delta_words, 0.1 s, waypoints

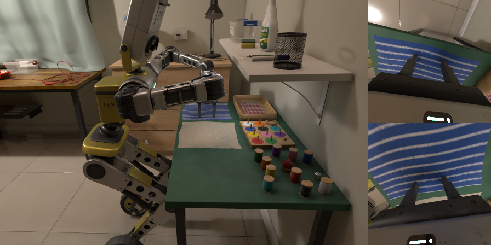R 102 479 1123, 0 100 0, 100 0 -6, 59. L 114 479 1311, 0 100 0, 100 0 -5, 59. Base. Camera 1212, -1 42 91, 100 3 0

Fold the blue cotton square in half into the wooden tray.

R down 2 tipaway 0 open 1 L down 2 tipaway 0 open 1 B500500500
